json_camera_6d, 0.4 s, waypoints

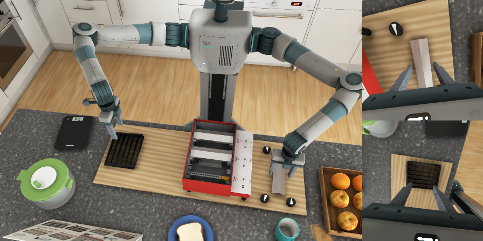R -295 42 1340, 5 61 79, 18 -79 59, 72. L 455 242 1332, 5 60 80, 97 16 -19, 72. Base. Camera 2193, -5 -61 -79
{"right": {"position": [-0.295, 0.042, 1.340], "rotation": [-0.982, -0.112, 0.153, 0.182, -0.787, 0.589], "gripper": 0.072}, "left": {"position": [0.455, 0.242, 1.332], "rotation": [0.240, -0.783, 0.574, 0.969, 0.161, -0.186], "gripper": 0.072}, "base": [0.000, 0.000, 0.000]}

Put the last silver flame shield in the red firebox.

{"right": {"position": [-0.294, 0.042, 1.340], "rotation": [-0.980, -0.115, 0.161, 0.188, -0.792, 0.580], "gripper": 0.072}, "left": {"position": [0.456, 0.253, 1.346], "rotation": [0.242, -0.781, 0.575, 0.969, 0.163, -0.185], "gripper": 0.072}, "base": [0.000, 0.000, 0.000]}
